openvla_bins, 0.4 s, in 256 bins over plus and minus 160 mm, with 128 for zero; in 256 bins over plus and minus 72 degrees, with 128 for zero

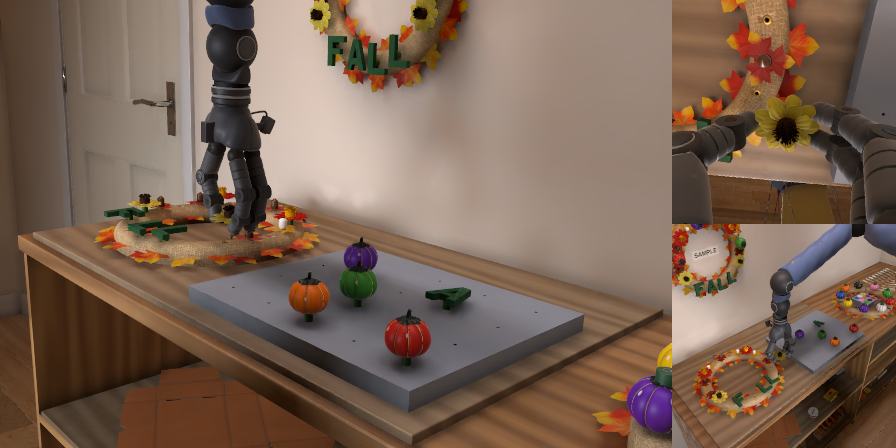R -171 -14 1160, -6 96 28, 67 24 -70, 51, tips 0 -38 177, 15 36 178, -15 36 178. Camera 372, 3 -97 -24

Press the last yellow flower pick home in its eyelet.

127 128 131 127 128 128 85 128 128 128 128 128 128 128 128 128
